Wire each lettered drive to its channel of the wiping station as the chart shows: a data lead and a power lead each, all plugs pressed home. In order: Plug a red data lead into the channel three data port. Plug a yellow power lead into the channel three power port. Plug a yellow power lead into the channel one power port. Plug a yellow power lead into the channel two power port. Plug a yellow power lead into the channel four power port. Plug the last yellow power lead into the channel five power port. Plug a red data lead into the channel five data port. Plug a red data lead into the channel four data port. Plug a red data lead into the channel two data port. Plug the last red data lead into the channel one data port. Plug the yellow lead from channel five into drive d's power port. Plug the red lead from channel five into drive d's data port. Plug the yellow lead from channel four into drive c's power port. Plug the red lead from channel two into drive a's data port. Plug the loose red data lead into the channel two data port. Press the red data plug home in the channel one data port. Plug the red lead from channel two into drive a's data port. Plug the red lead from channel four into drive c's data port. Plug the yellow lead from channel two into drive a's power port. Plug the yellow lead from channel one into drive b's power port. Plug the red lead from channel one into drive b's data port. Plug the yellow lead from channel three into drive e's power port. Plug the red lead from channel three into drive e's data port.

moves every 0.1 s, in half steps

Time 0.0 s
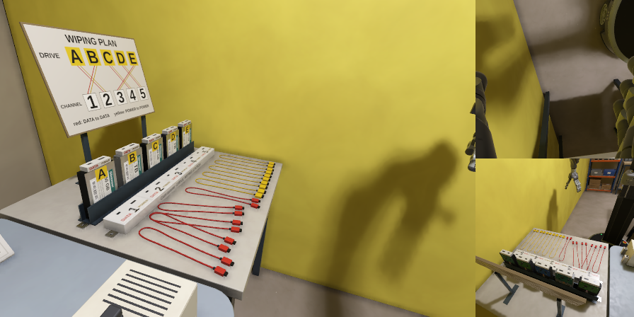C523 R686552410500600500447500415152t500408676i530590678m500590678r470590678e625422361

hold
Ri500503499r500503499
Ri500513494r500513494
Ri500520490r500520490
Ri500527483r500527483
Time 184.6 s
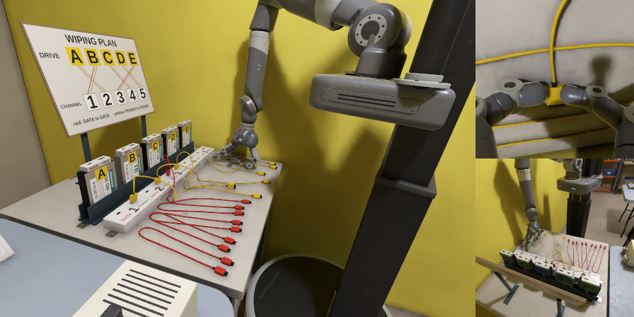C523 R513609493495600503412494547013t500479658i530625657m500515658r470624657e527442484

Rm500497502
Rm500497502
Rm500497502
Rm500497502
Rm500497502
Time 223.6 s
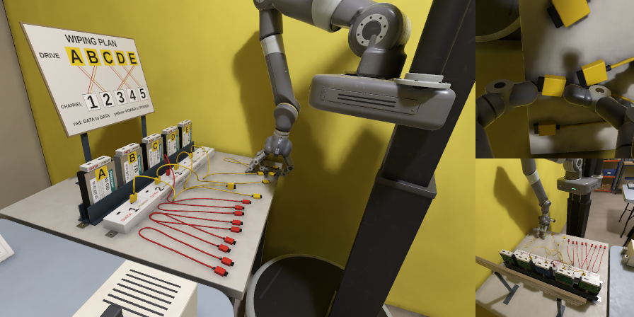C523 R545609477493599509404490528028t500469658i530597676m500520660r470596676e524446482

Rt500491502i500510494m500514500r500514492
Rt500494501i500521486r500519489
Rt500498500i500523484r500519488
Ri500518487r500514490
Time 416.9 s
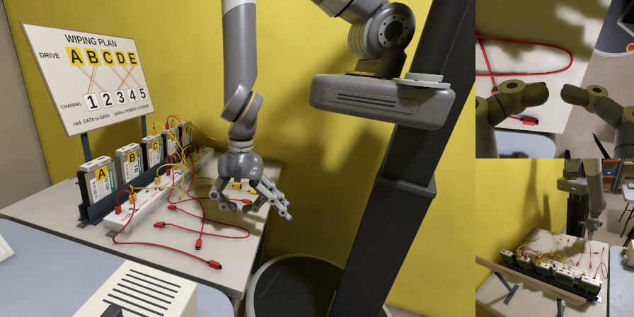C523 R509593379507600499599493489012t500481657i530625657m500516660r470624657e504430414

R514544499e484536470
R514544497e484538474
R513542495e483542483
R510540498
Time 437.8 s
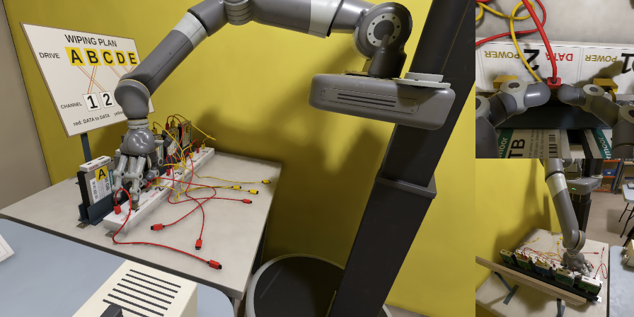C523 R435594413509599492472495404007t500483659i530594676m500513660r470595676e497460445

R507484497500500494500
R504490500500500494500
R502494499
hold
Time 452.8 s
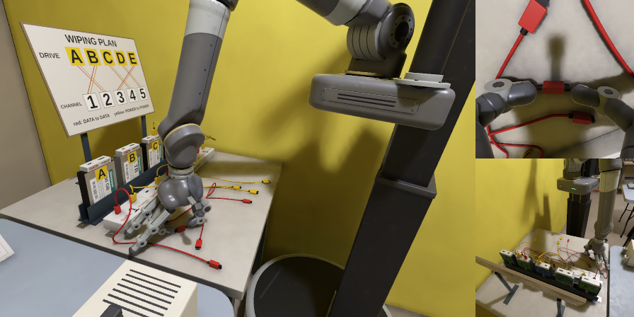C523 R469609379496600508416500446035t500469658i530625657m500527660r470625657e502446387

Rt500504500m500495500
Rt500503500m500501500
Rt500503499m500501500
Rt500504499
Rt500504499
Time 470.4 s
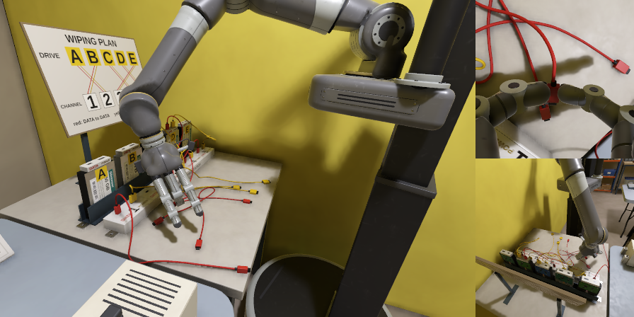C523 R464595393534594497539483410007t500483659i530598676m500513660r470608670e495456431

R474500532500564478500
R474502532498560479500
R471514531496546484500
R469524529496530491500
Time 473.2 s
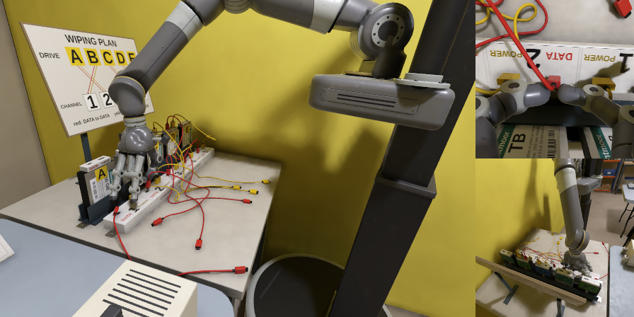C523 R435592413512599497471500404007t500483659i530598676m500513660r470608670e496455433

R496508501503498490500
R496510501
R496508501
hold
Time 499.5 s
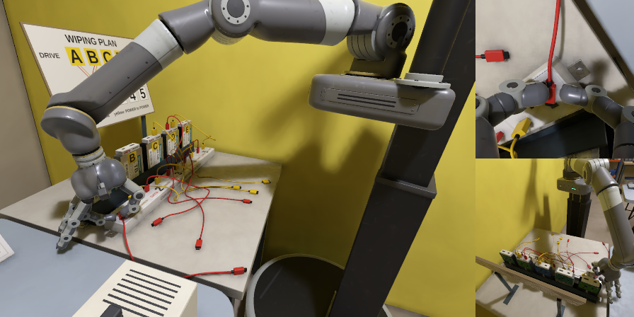C523 R429601376516598514416521450010t500482658i530625657m500515660r470625657e495477394

R506506504
R506506504
R506506504
R508508505
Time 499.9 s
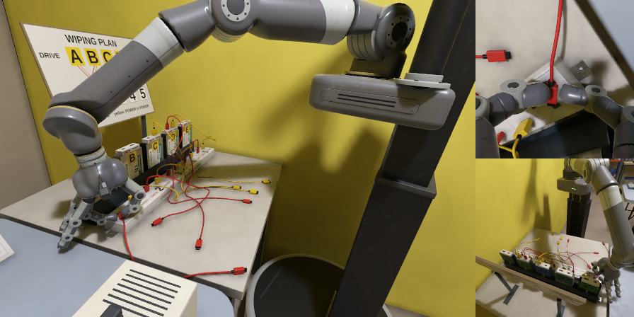C523 R430601376516598514416521450010t500483658i530625657m500515660r470625657e495476394

R508508505
R508508505
Rt500496503
hold
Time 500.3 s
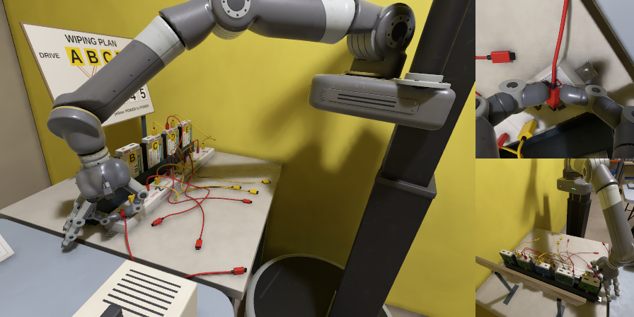C523 R431601377517598514416521450012t500481660i530625657m500515660r470625657e495475394

R500502500t500499500
Rt500501499
Rt500502498m500501501
Rt500502498m500501501
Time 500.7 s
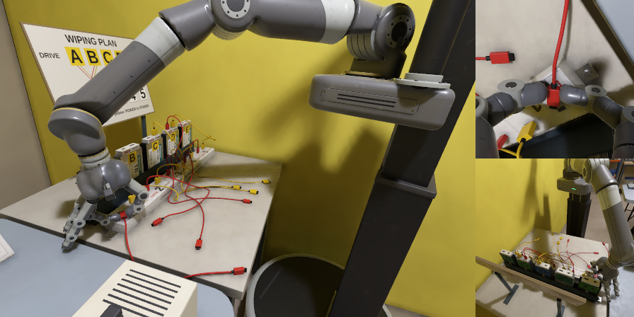C523 R431602377516598514416521450012t500480659i530625657m500515660r470625657e495475394

hold
Rt500502499
Rt500502499m500502501
hold
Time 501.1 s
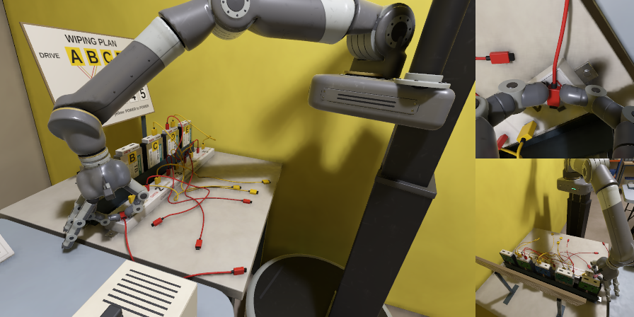C523 R431601377516598514416521450010t500482658i530625657m500515660r470625657e495475394

hold
Rm500497501
Rt500499500m500495500
hold
Rt500503499i500499501m500497498r500499501
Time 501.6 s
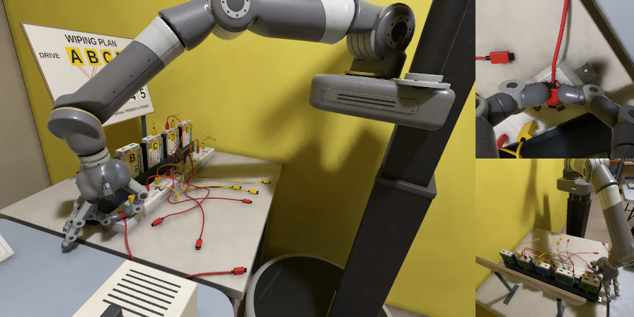C523 R431601377516598514416521450009t500481658i530625657m500513661r470625657e495475394

R501500502t500504498i500496504m500497497r500496504
R501492502t500505498i500494505m500496497r500495505
R501484502497498503500i500496504
R504476500491486510500i500497502m500494497
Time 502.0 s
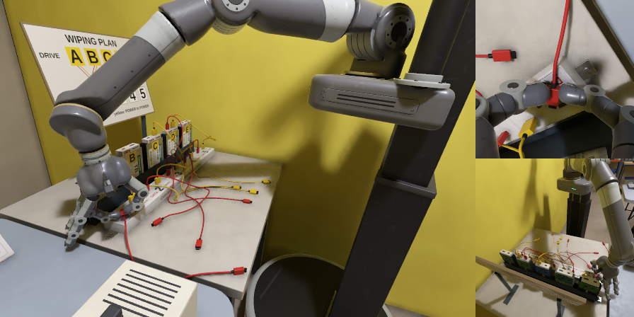C523 R431599377514598512417519448008t500482658i530620661m500514660r470619662e494472395

R509470501485474517500t500505498i500496503r500499501
R511470500479468519500i500496503m500493496r500499500
R511474500478468519500t500506497i500494504m500492496r500499501
R507482502482476515500i500494504m500491496r500499501
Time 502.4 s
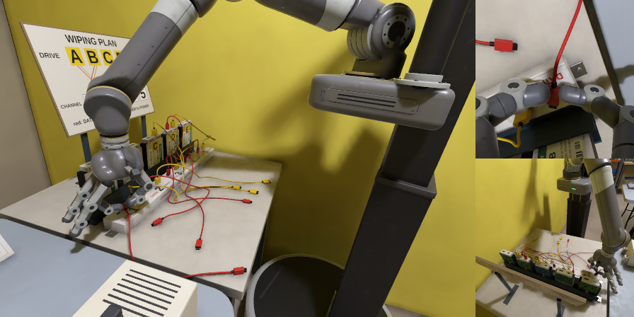C523 R433593377498600499430498429008t500483658i530614665m500514660r470618663e496453405

R504488500488484509500t500507496i500494504m500490495r500495503
R502494499494492502500i500495503m500489494r500498502
Ri500496503r500498501
Rt500508495i500496502m500488493r500495503
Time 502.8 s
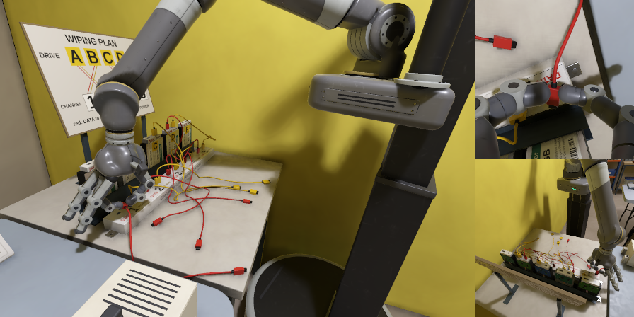C523 R433592377496600496434494425008t500483658i530608669m500514660r470614666e496450409

hold
R503500501t500509495i500497502m500486492r500494504
R504500500495492498500i500497502r500493504
R509502501489482494500
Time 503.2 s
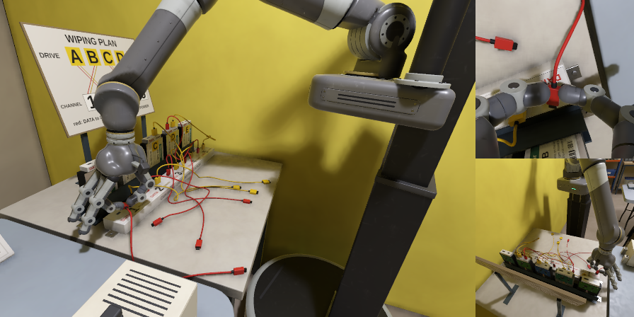C523 R434592377497600494436494424008t500483658i530605671m500514660r470607670e496450411

R520506501481468484500t500510494i500496502m500484491r500495503
R528510500472456477500t500511494i500496502r500496502
R528510500470450473500t500512493i500496502m500483490r500496502e487584578
R528510500473448470500i500496502m500482490r500496502
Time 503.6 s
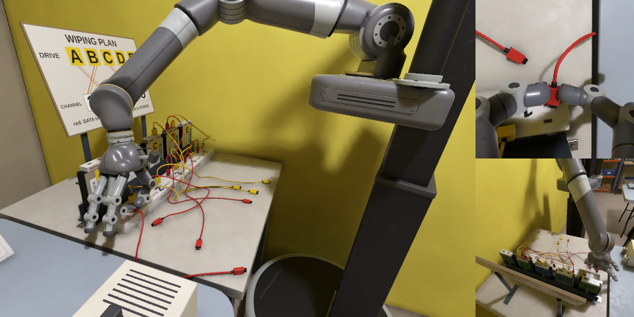C523 R441594376521595478465486407007t500483658i530600674m500514660r470601673e493462426

R526516496478452470500m500481489r500496502
R523526493483458472500t500513492i500497502r500496502
R512532498490472480500
R494532502496490491500i500497501r500497501
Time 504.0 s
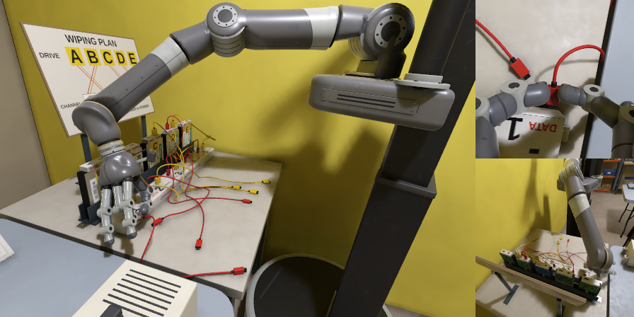C523 R444599376542587476487479403007t500483659i530597676m500513660r470597675e492482422

R484518504501502504500
R483500505507508512500
R481486507509512518500
R480484508511512523500
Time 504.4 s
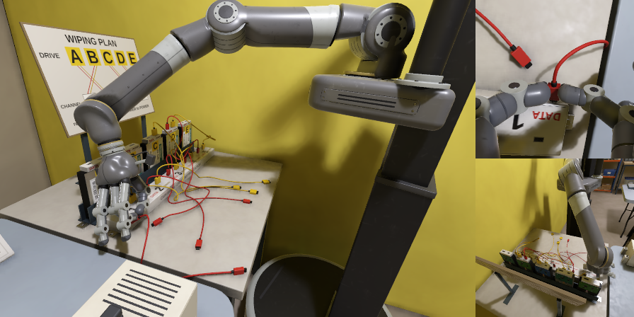C523 R440599377532592478483483403007t500483659i530595676m500514660r470595676e492480423

R480486508514514525500
R481486507514514525500
R484484504511510522500
R488480502508508516500
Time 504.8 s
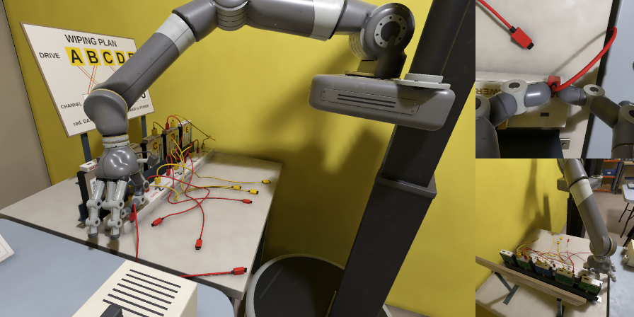C523 R436596378514598485476488404007t500483659i530595676m500514660r470595676e493466424

R487480505508506510500
R483478507508504503500
R473482513509502501500
R458488519513502499500
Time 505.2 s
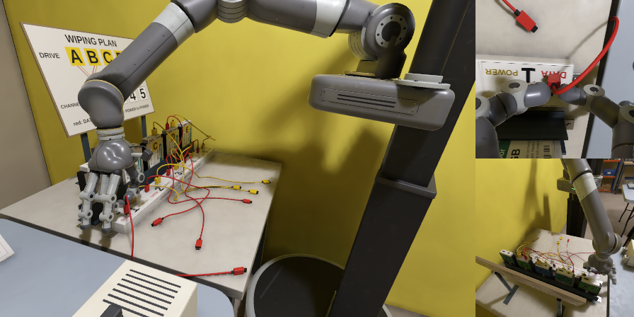C523 R431592381511599491474494404007t500483659i530595676m500514660r470595676e493462421

R461494515512504498500
R474496510508504499500
R486496508504502500500
hold
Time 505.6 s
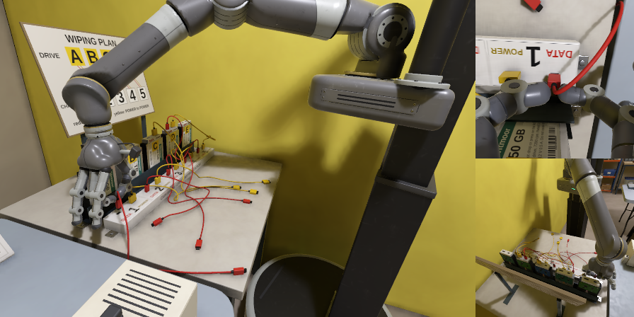C523 R425591383512599496471499404007t500483659i530595676m500514660r470595676e492466416

hold
hold
R500500500503500501500
R501506497510500509500
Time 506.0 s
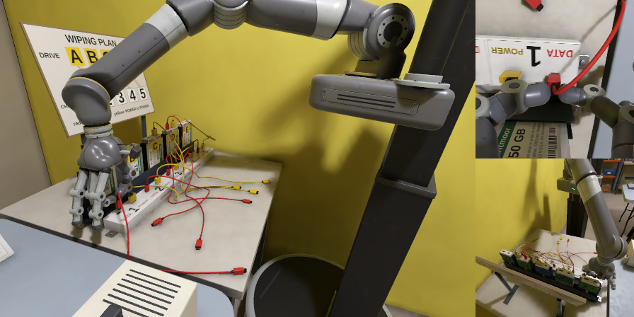C523 R425592383510599498471501404007t500483659i530595676m500514660r470595676e492466416

R502512495517502515500
R500510496511502513500
R497506499
R499504503
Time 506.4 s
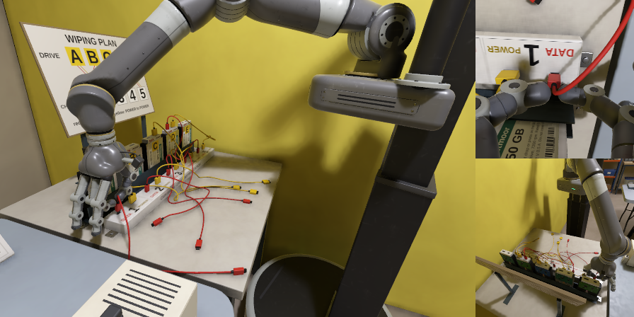C523 R425594383503600504470505405007t500483659i530595676m500514660r470595676e493463411

hold
hold
hold
R498500501
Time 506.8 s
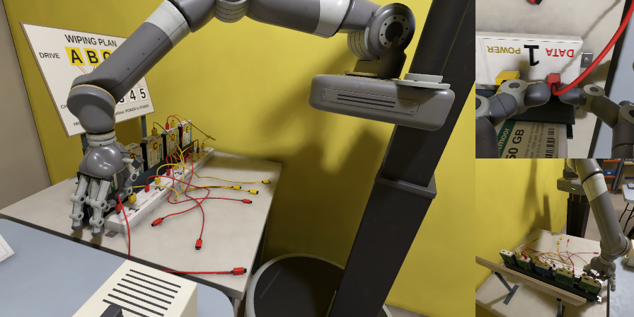C523 R425594383503600504470505405007t500483659i530595676m500514660r470595676e493463411

hold
R498502501
R498504501
R498506501
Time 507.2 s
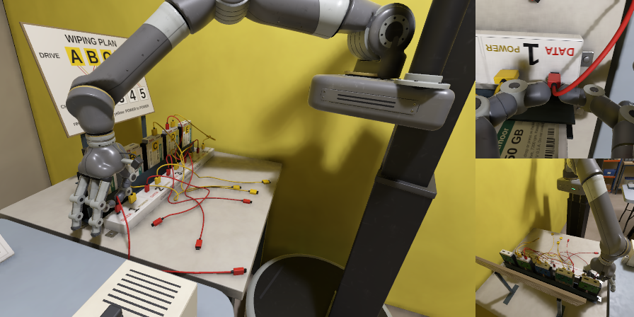C523 R424595383503600504470505405007t500483659i530595676m500514660r470595676e493464411

R500506500
R501508502
R501510502
R503514503
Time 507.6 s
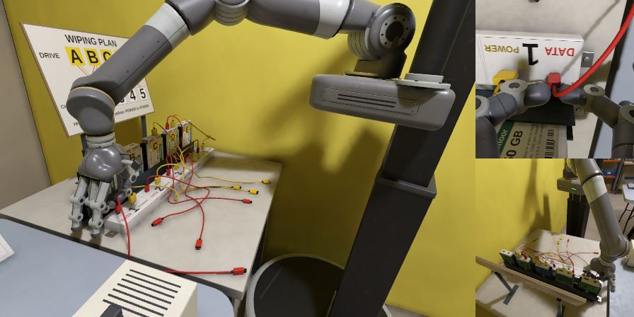C523 R424595383503600504470505405007t500483658i530595676m500514660r470595676e493465411

R503516503
R505518502
R505520502
hold
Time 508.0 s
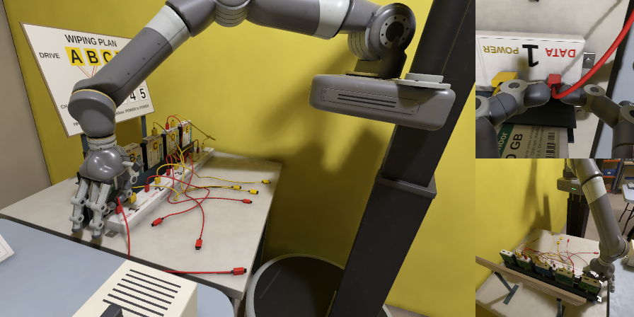C523 R425597383503600504470505405007t500483658i530595676m500514660r470595676e493465411

hold
hold
R503504501
R502500499t500512493
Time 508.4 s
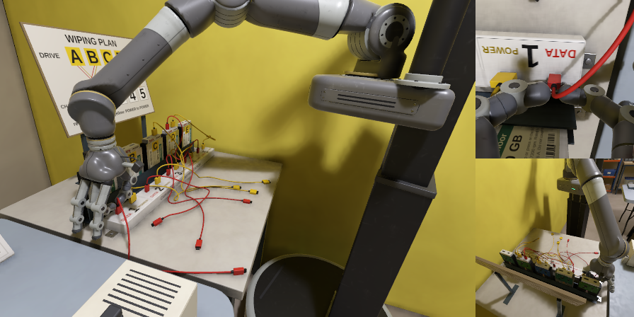C523 R424597383503600505470505405007t500483658i530595676m500514660r470595676e493466411

R502498499t500509495i500508497m500486492r500508497
Rt500502498i500520489m500496497r500520489
Rt500497499i500526483m500503499r500522487
Rt500496499i500521485m500505500r500518488
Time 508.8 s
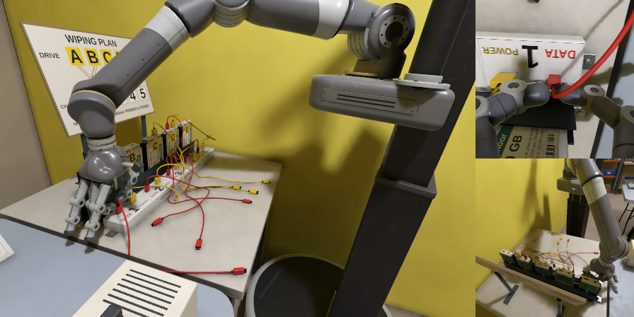C523 R425597383503600504470505405009t500482658i530617663m500514659r470615665e493466411

Rr500513490
Rt500498500
Rm500501500
hold
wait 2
